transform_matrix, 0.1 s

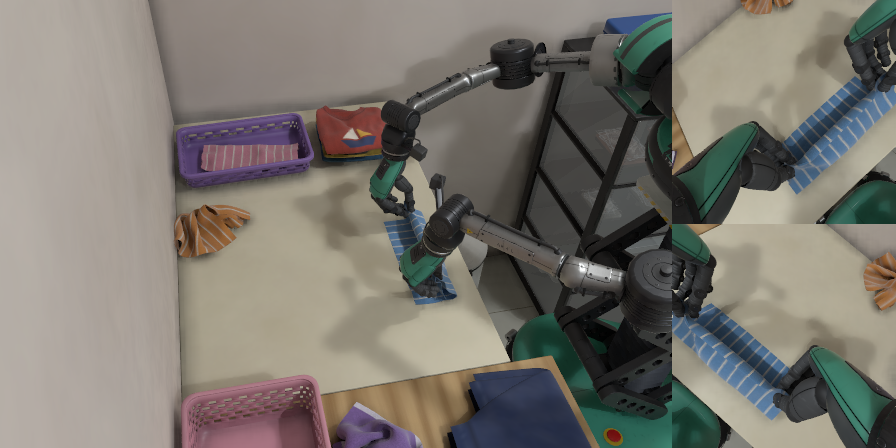R 567 -203 811, -51 10 -86, 85 19 -49, 0, tips 15 35 124, 17 50 125, 3 47 125, -13 47 122, -28 49 110. L 566 -7 814, -49 -9 -87, -86 20 47, 0, tips 15 -39 125, 24 -51 126, 4 -50 125, -13 -47 122, -28 -49 109. Base. Camera 919 782 1772, -14 -71 -69, -98 20 0
right matrix: -0.112 0.854 -0.508 0.567 0.977 0.187 0.098 -0.203 0.179 -0.485 -0.856 0.811; gripper: 0.000; thumb: 0.015 0.035 0.124; index: 0.017 0.050 0.125; middle: 0.003 0.047 0.125; ring: -0.013 0.047 0.122; little: -0.028 0.049 0.110
left matrix: -0.136 -0.860 -0.491 0.566 -0.975 0.205 -0.088 -0.007 0.177 0.467 -0.867 0.814; gripper: 0.000; thumb: 0.015 -0.039 0.125; index: 0.024 -0.051 0.126; middle: 0.004 -0.050 0.125; ring: -0.013 -0.047 0.122; little: -0.028 -0.049 0.109
base: 0.000 0.000 0.000

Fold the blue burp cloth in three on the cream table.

right matrix: -0.094 0.820 -0.565 0.573 0.979 0.178 0.096 -0.203 0.179 -0.544 -0.820 0.802; thumb: 0.017 0.056 0.116; index: 0.020 0.035 0.119; middle: 0.004 0.040 0.122; ring: -0.013 0.048 0.122; little: -0.028 0.050 0.110
left matrix: -0.113 -0.825 -0.553 0.572 -0.978 0.191 -0.084 -0.007 0.175 0.532 -0.829 0.806; thumb: 0.017 -0.065 0.114; index: 0.020 -0.035 0.120; middle: 0.005 -0.044 0.122; little: -0.028 -0.048 0.110
